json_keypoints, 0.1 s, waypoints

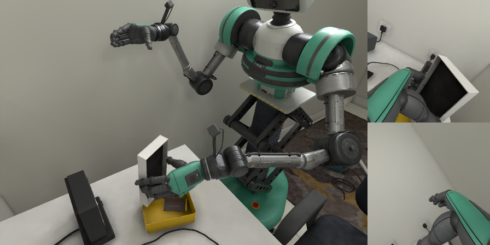R 582 -161 427, 59 79 -16, 80 -53 28, 96, tips 15 -12 123, 21 106 124, 4 106 125, -13 107 122, -28 104 102. L 685 165 175, 39 -84 -38, -91 -40 -3, 96, tips 16 13 123, 21 -105 125, 4 -96 126, -12 -96 122, -27 -93 108. Camera 862 578 667, -44 -67 -59, -84 54 1
{"right": {"points": [511.8, -256.2, 446.4, 535.9, -130.1, 410.6, 628.5, -191.9, 443.1], "thumb": [14.9, -12.0, 123.1], "index": [21.1, 105.6, 124.2], "middle": [3.9, 106.3, 125.3], "ring": [-12.6, 106.7, 121.6], "little": [-28.1, 104.4, 102.2]}, "left": {"points": [638.9, 266.0, 220.2, 632.1, 141.4, 173.3, 738.2, 188.2, 177.1], "thumb": [15.6, 12.6, 122.9], "index": [20.9, -104.6, 124.6], "middle": [4.0, -96.1, 125.5], "ring": [-12.5, -95.8, 122.5], "little": [-27.0, -93.2, 107.7]}}

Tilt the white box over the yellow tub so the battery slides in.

{"right": {"points": [511.9, -256.7, 446.3, 535.9, -130.6, 410.4, 628.6, -192.4, 443.0]}, "left": {"points": [653.0, 249.2, 239.6, 639.8, 135.3, 177.5, 736.5, 166.7, 182.9], "thumb": [14.9, -5.0, 127.1], "index": [21.5, -97.4, 126.6], "middle": [4.0, -88.9, 125.4], "ring": [-12.5, -94.9, 122.4], "little": [-27.4, -94.5, 106.9]}}
